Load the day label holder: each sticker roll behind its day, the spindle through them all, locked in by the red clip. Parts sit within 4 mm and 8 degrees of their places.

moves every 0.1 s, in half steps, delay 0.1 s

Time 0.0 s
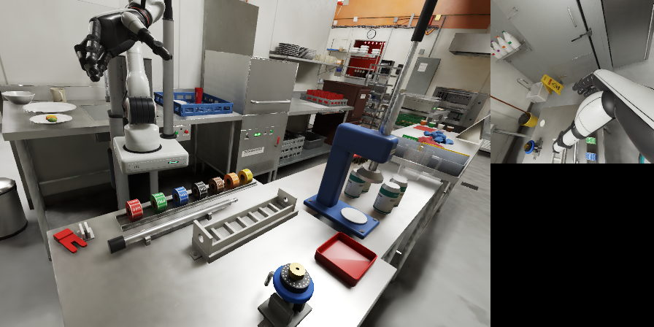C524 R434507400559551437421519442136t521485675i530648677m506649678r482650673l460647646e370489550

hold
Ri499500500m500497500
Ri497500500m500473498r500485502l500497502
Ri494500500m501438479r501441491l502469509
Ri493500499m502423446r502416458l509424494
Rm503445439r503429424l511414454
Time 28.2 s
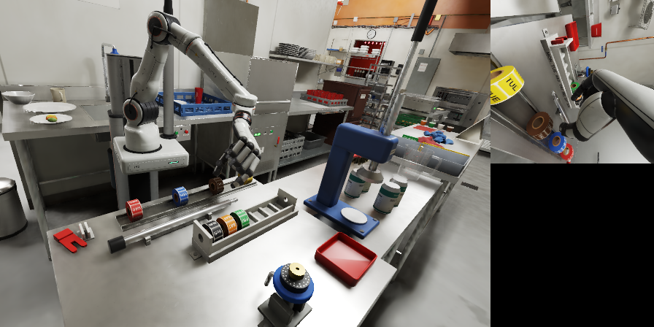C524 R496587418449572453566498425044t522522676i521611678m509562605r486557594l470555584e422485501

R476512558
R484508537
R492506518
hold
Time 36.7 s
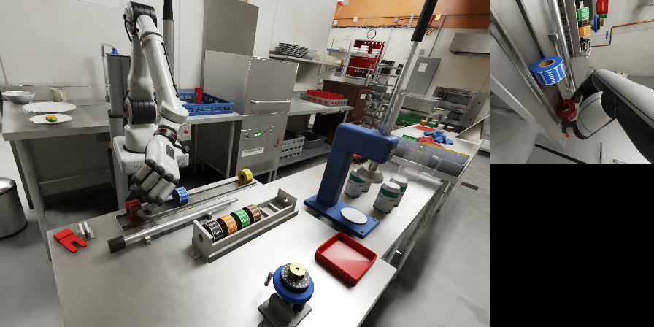C524 R439598383447571454566500425032t521529676i521603678m509562605r486557594l470556585e403481498

Rt500499500i500498499
Rt500504500i501492499m500500499r500500499l500500499
Rt501510499i501486498m500499495r500500496l500500496
R498498501t501515497i502483497l501500496
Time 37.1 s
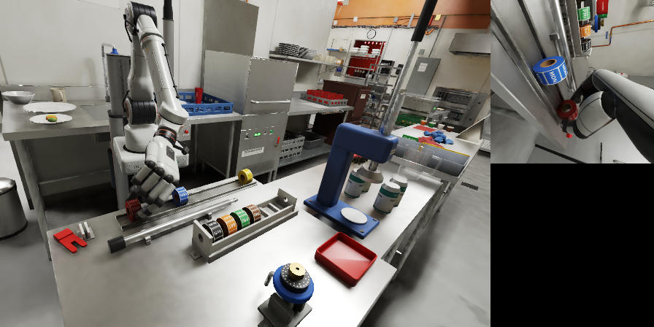C524 R439599383447571454566500425030t521530677i521602678m509562605r486557593l470556584e403481498

R498486501m500500495r500500496l501501496
R500468503t501515497i502483497m500500495r500500496l501501496
R508444503r500500496
R522428505m500500496r500501496l501501497
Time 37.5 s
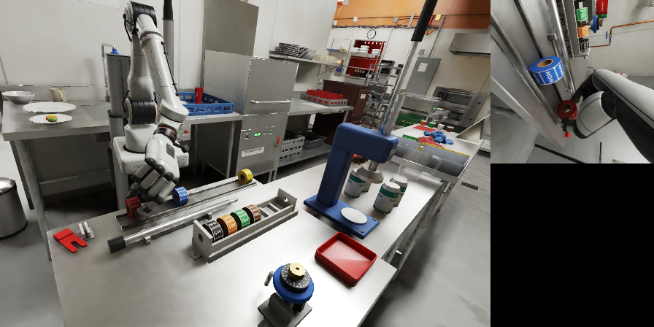C524 R439594384447571454566500425029t521531676i521601678m509561598r486557588l470557579e400480502

R549442511m500500496r500501496l500501497
R575466520
R592486524m500500496r500501496l500501497
R597496524498500501500
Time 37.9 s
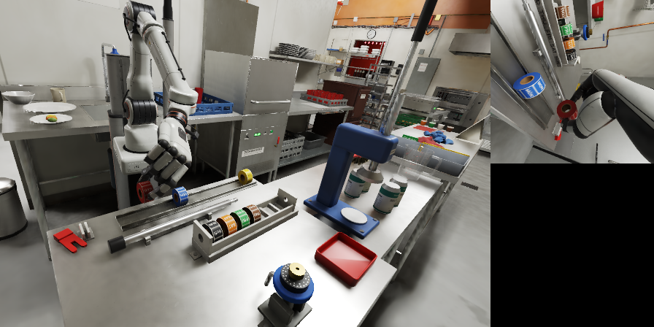C524 R452584387447571454566500425029t521531676i521601678m509561593r486558583l470558575e402480502

R596500523m500501497r499501497l500501497
R595500524
R596500526m500502499r499502499
R595500524
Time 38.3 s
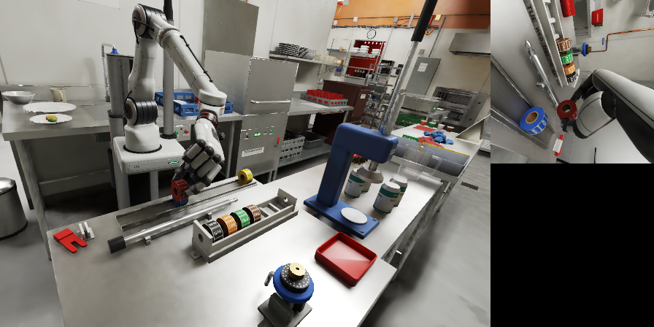C524 R474584393447571453565500424029t521531676i521601678m509562590r486559580l469559572e414483498

R595498524
R597498524
R595498524
R595498524
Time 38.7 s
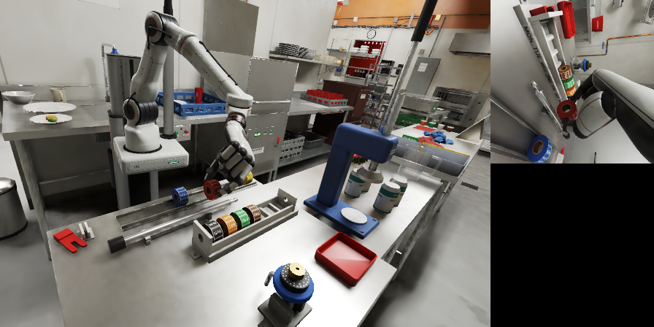C524 R495584398446571454565500424030t521531676i521601678m509564589r486560580l469559572e427488495

R597498514
R595500500499498498500
R585502479
R574502463
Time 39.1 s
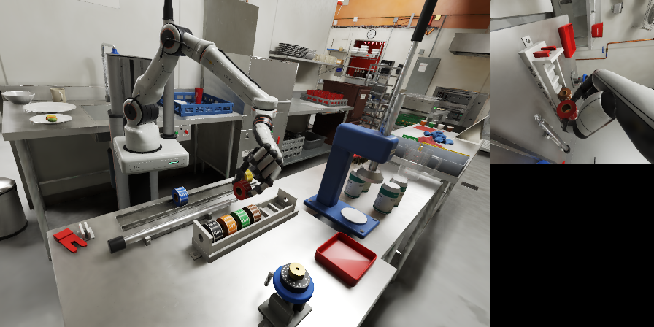C524 R517584400446570454566500424030t521531676i521601678m509564589r486560580l469559572e441497491

R550502460499498496500
R522500470
R507496483497498497500
hold
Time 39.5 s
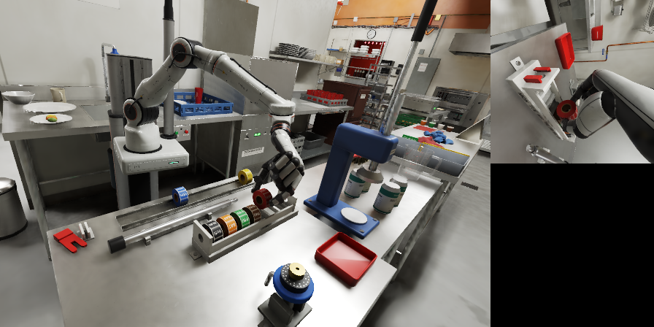C524 R527585393447571454566499424030t521531676i521601678m509564589r486560580l469559572e447504487

R499496498
hold
hold
hold
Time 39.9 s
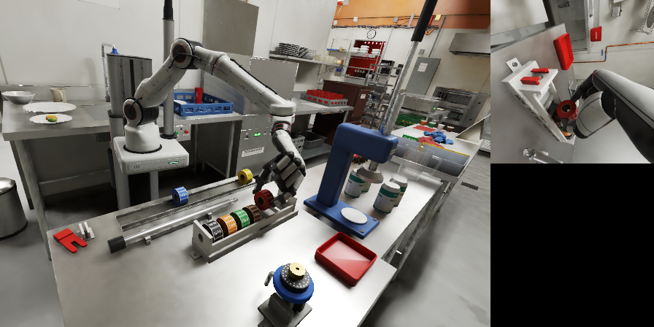C524 R527585393448571453566499425030t521531676i521601678m509564589r486560580l469559572e447503488

R496508498
R494520500
R494528500
R497526500
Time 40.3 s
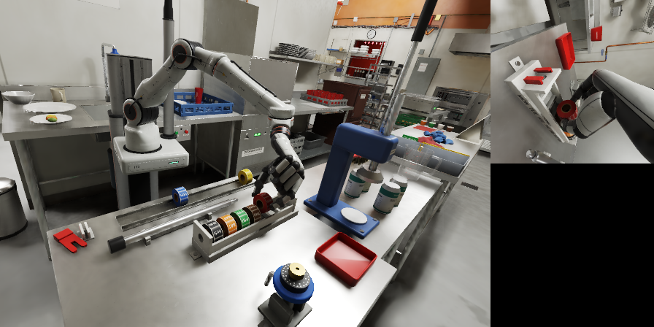C524 R527589392448571453566499425030t521531676i521601678m509564589r486560580l469559572e448504487

R497524500
R496518501t500512498i501488498r500501499
R496510501t500504499i500496499
Rt500499500i500501500r500499500
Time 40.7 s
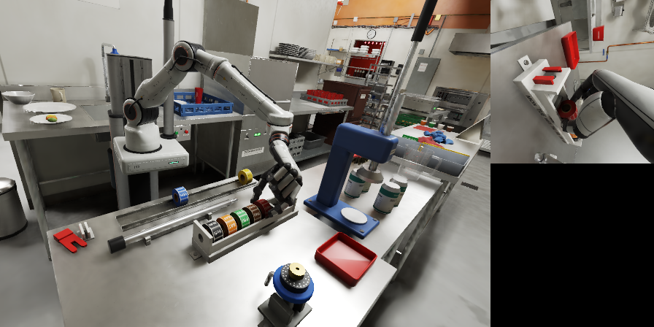C524 R527593392448571453566499425030t521531676i521601678m509564589r486561579l469559572e449505486

Rt500499500r500499500
Rt500498500i500502500
Rt500498500i500502500
Rt500495500i500506500m500499502r500500502l500499502
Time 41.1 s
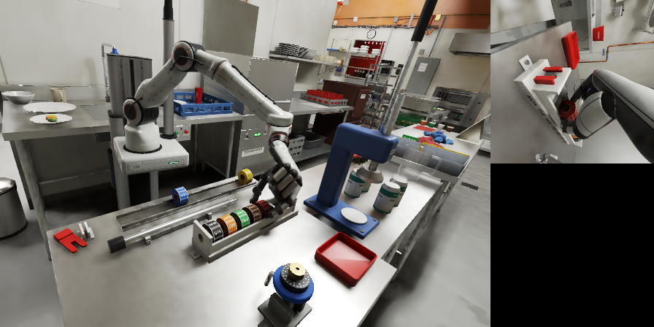C524 R527593392448571453566498425034t521528676i521604678m509564589r486560580l469559572e449505486

Rt500497500i500504500m500499508r500499505
Rm500499508l500499506
Rm499500509r500498509l502496506
R497494500t500498500i500502500m499500508l501498508
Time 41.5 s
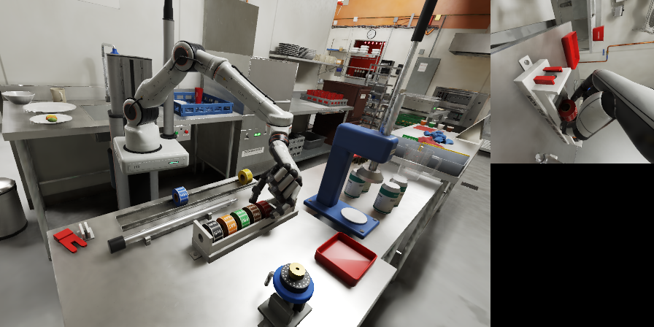C524 R527593392448571453566498425038t521525676i521608678m509562598r486558586l469557578e449505486

R497484500t500496500i500504500m500500507r500499506
R497468503m500500503r500500503l500501504
R496452517m500500502r500500503l501500502
R493446538l501500502
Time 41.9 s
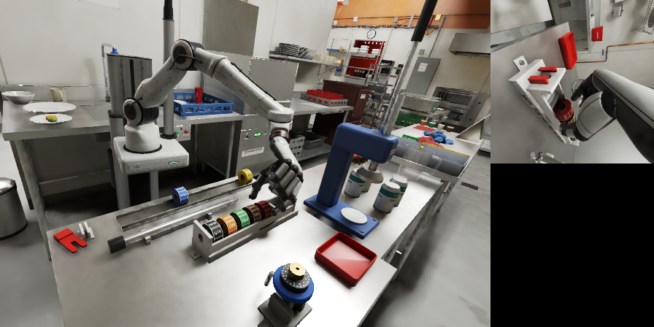C524 R527589393448571453566498425043t521522676i521611678m509562605r486557592l469556583e448504487

R488466566
R482494587
R482508595
R482510595501502502500
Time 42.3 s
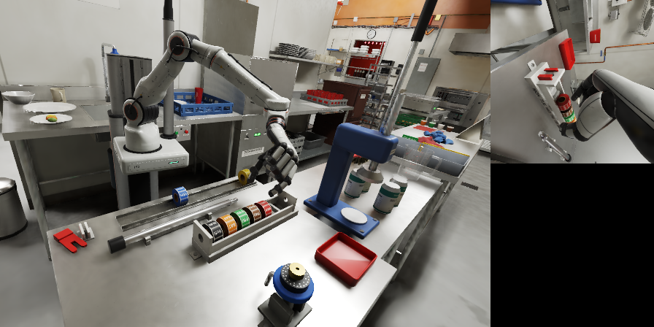C524 R524584411449571452567498425044t521522676i521611678m509562605r486557594l470556585e442496496

R481512598
R481512598
R484512595504502502500
R484512595
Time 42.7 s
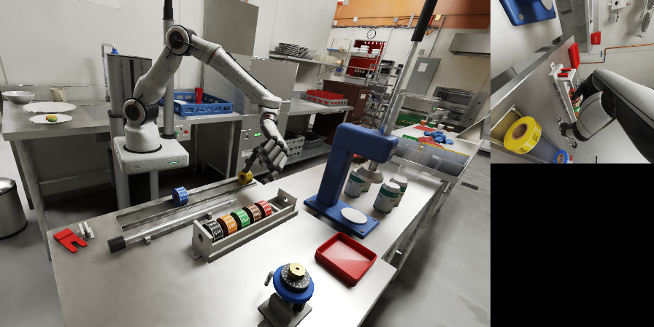C524 R520587432449571452566498425044t521522676i521611678m509562605r486557594l470556585e438492504

R482512595
R482510587
R487508561
R492504536
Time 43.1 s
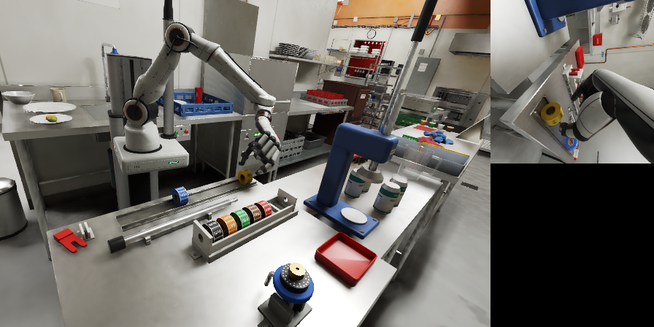C524 R517589450449572453566498425044t521522676i521611678m509562605r486557594l470556585e435490510

R494502518
hold
hold
hold
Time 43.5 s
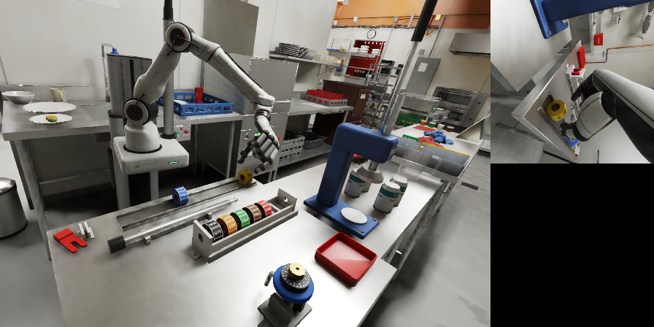C524 R517590452448572454566499425044t521522676i521611678m509562605r486557594l470556585e435490511

hold
R494510500
R492520497t500504500i500496500
R490530495t500506500i500494500
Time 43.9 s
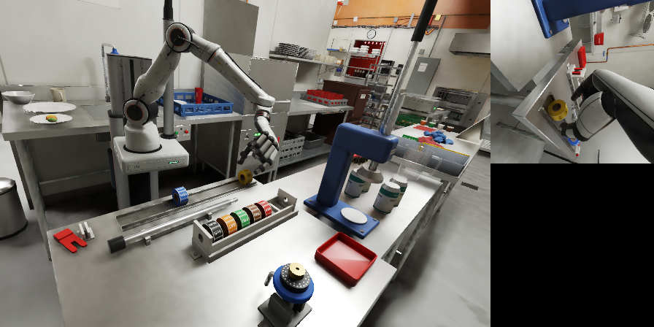C524 R516592452447572454566500425043t521522676i521611678m509562605r486557594l470556585e436491510

R493534495i500494500
R493530498t500505500i500494500
R496522498t500504500i500494500
R497510500t500504500i500494500
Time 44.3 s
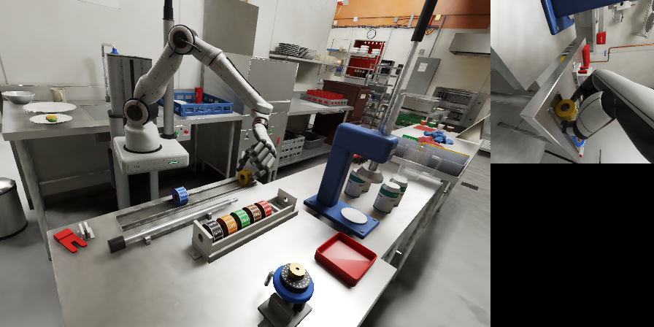C524 R515599451447572454566500425033t522529677i521604678m509562605r486557594l470556585e439492510

Rt500504500i500498499
Rt500499500i500497499
Rt501505499i501491498m500500499r500500499l500500499
Rt501511498i502486498m500499495r500500496l500500496
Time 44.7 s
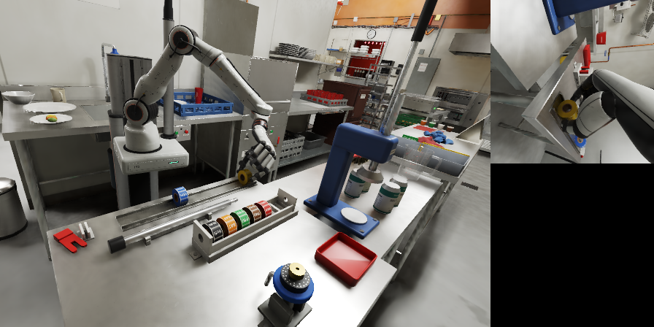C524 R515599451448572454566500425031t521530677i521602678m509562605r486557594l470556585e439492510

R497494500t501515497i502483497l501500496
R497480500m500500495r500500496l501501496
R499464498m500500495r500500496l501501496
R504440486r500500496
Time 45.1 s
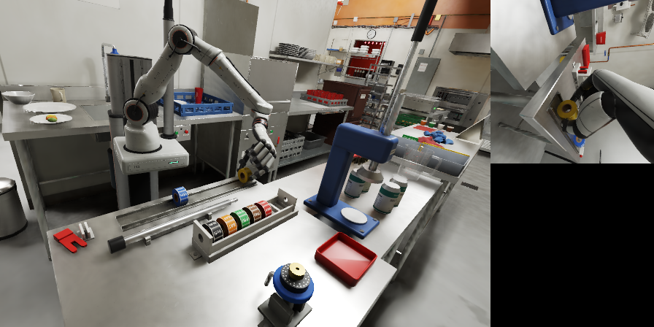C524 R515595451448572454566500425029t522531676i522601678m509562599r486557588l470557579e437491510

R511428470m500500496r500501496l500501497
R520446441m500500496r500501496l500501497
R529474417
R533494400m500500496r499501496l500501497
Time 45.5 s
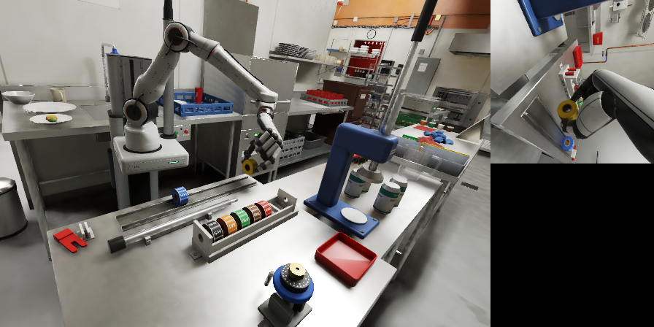C524 R520584439447572454566500424029t522531676i522601678m509562594r486558583l470558575e437491506

R534500399
R536500398m500501497r499501497l500501498
R536500401m500502498r500502498l500501498
R536500401
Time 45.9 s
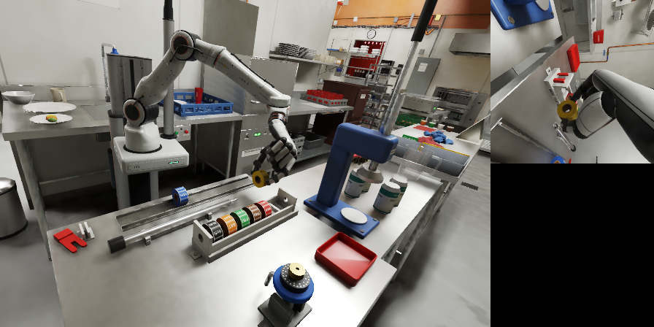C524 R529584416446572455565501424030t522531676i522601678m509563590r486559580l469559573e446499497

R532500409
R524500429
R515500456
R507498481495496497500
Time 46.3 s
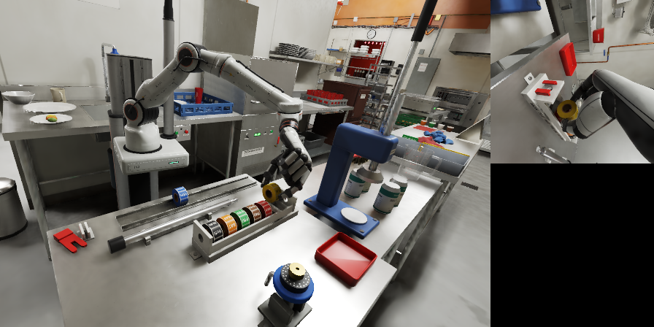C524 R535585401447572455565501424030t522531676i522601678m509564589r486560579l469560572e452507490

R502498496
hold
hold
hold
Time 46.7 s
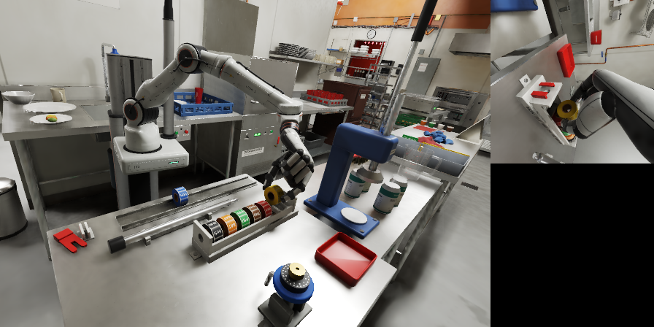C524 R535585400448571453566499425030t522531676i522601678m509564589r486560579l469560572e452507490

R497510500
R497522500
R494530500
R496528501
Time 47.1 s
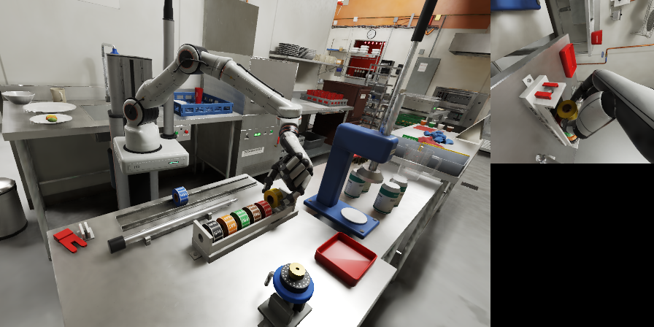C524 R535589400448571453566499425030t522531676i522601678m509564589r486560579l469560572e453508489

R497526500
R497520500t501511498i501489498r500501500
R496510501t500504500i500496500
Rt500499500i500501500r500499500
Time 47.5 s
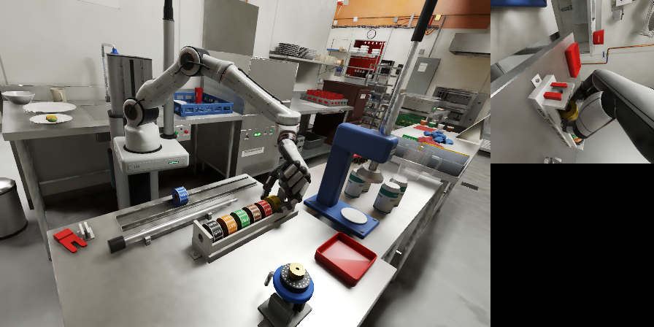C524 R535594400448571453566499425031t521530676i521601678m509564589r486561579l469560572e454509489

Rt500499500i500501500r500499500
R497500500t500498500i500502500
Rt500498500i500502500
Rt501496500i501504500
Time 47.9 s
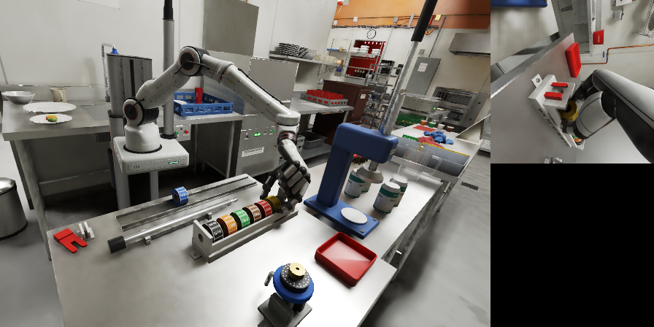C524 R535594400448571453566499425034t521528676i521603678m509564589r486560580l469560572e454509489

hold
Ri501504500
Ri500502500
R498496501t500498500i500504500m500499502r500500502l500499502
R498482501t499496500i499505500m500499508r500499503
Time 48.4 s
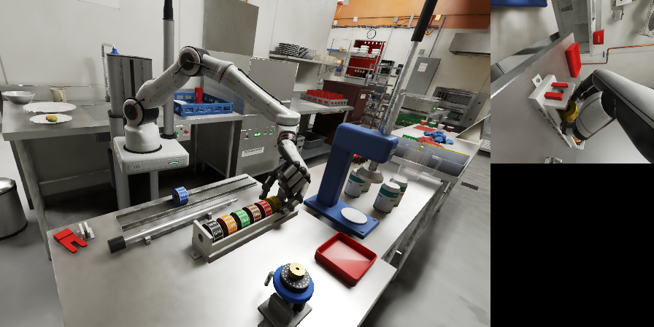C524 R535594400448571453566499425040t522525676i522608678m509564589r486560580l469560572e454509489

R497466500t499497500i499503500m500499508r500498508l500499506
R493444501m500500509r500499506l501497509
R483434502502502499500m500500508r499499504
R453446506503502497500m500500507r500500503l501500504
